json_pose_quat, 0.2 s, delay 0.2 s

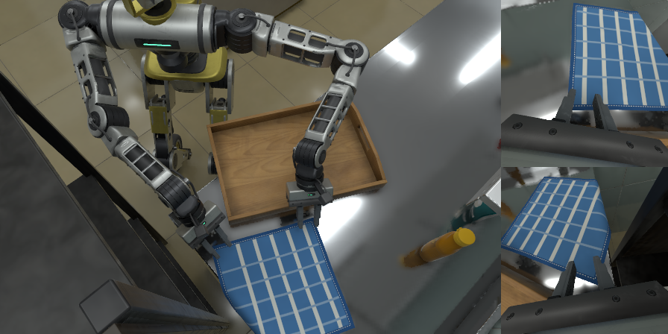R 598 206 49, 42 50 -75, 77 -64 0, 32. L 513 432 48, 57 10 -82, 18 -98 0, 32. Camera 778 296 962, -41 -3 -91, -7 100 0
{"right": {"position": [0.598, 0.206, 0.049], "rotation": [0.149, -0.848, -0.397, -0.318], "gripper": 0.032}, "left": {"position": [0.513, 0.432, 0.048], "rotation": [0.027, -0.949, -0.085, -0.301], "gripper": 0.032}}

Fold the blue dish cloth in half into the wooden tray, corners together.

{"right": {"position": [0.598, 0.207, 0.021], "rotation": [0.147, -0.850, -0.393, -0.318]}, "left": {"position": [0.516, 0.431, 0.019], "rotation": [0.026, -0.950, -0.083, -0.301]}}
